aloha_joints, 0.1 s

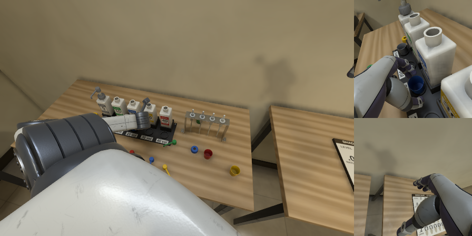R joints 104 18 -75 82 -113 94 -120, 624 -26 574, 0 0 -100, 100 0 0, 96, tips 15 -12 123, 21 106 124, 4 106 125, -13 107 122, -28 104 102. L joints -26 55 -7 104 7 -87 151, 304 571 75, 30 20 -93, 47 -88 -4, 51, tips 15 -14 124, 24 -80 125, 6 -80 125, -10 -40 65, -22 -39 59. Torso joints 850. Base. Head 44 52. Camera 103 52 774, 44 42 -79, 69 -72 0
[-0.457, 0.956, -0.117, 1.812, 0.117, -1.513, 2.632, 0.53, 0.015, -0.014, 0.124, 0.024, -0.080, 0.125, 0.006, -0.080, 0.125, -0.010, -0.040, 0.065, -0.022, -0.039, 0.059, 1.811, 0.309, -1.311, 1.428, -1.972, 1.636, -2.087, 1.00, 0.015, -0.012, 0.123, 0.021, 0.106, 0.124, 0.004, 0.106, 0.125, -0.013, 0.107, 0.122, -0.028, 0.104, 0.102, 0.850, 0.000, 0.000, 0.000, 0.766, 0.911]

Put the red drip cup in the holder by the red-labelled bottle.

[-0.377, 0.930, -0.196, 1.894, 0.091, -1.602, 2.556, 0.54, 0.015, -0.013, 0.124, 0.024, -0.080, 0.125, 0.006, -0.080, 0.125, -0.010, -0.040, 0.066, -0.022, -0.039, 0.059, 1.810, 0.309, -1.311, 1.428, -1.972, 1.635, -2.087, 1.00, 0.015, -0.012, 0.123, 0.021, 0.106, 0.124, 0.004, 0.106, 0.125, -0.013, 0.107, 0.122, -0.028, 0.104, 0.102, 0.850, 0.000, 0.000, 0.000, 0.766, 0.911]
